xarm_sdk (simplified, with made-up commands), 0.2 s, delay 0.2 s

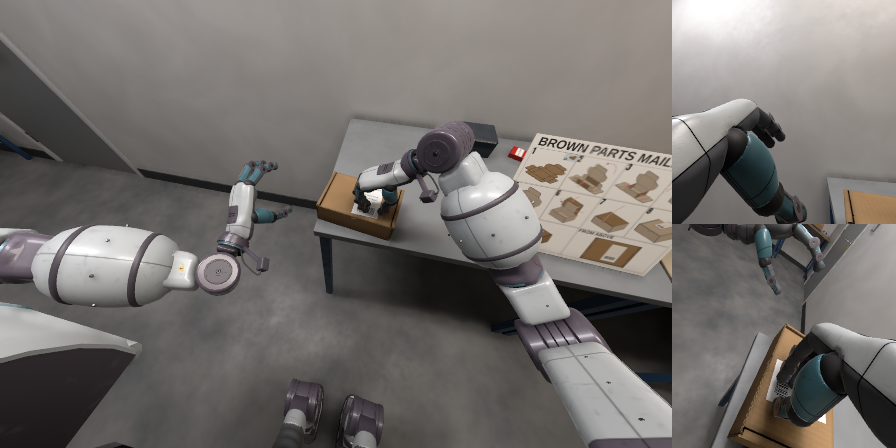R 598 2 872, 1 -5 -100, 17 98 -5, 23, tips 21 36 153, 30 79 154, 5 80 155. L 554 258 931, 85 -29 -43, -52 -43 -74, 97, tips 21 1 153, 30 -116 155, 5 -116 154. Base. Camera 202 16 1380, 53 13 -84, 23 -97 0
right.set_servo_cartesian([597.7, 2.1, 872.0, -177.0, 1.3, 170.5])
right.set_gripper_position(165)
right.move_thumb(21.0, 35.9, 152.9)
right.move_index(29.8, 78.7, 154.5)
right.move_middle(5.5, 80.1, 154.7)
left.set_servo_cartesian([554.0, 257.7, 931.1, -120.4, -31.0, -91.7])
left.set_gripper_position(694)
left.move_thumb(21.2, 1.1, 153.0)
left.move_index(29.7, -116.5, 154.5)
left.move_middle(5.3, -116.4, 154.2)
base.move(0.0, 0.0, 0.0)

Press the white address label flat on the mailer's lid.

right.set_servo_cartesian([594.9, -1.2, 897.7, -176.7, 1.1, 170.6])
right.set_gripper_position(340)
right.move_thumb(20.9, 25.1, 153.3)
right.move_index(30.4, 97.3, 154.9)
right.move_middle(5.5, 92.8, 154.7)
left.set_servo_cartesian([554.6, 257.8, 930.7, -120.6, -31.0, -91.6])
left.set_gripper_position(692)
left.move_thumb(21.3, 0.9, 153.0)
left.move_index(29.7, -115.9, 154.5)
left.move_middle(5.3, -115.9, 154.2)
base.move(-0.1, 0.0, 0.0)
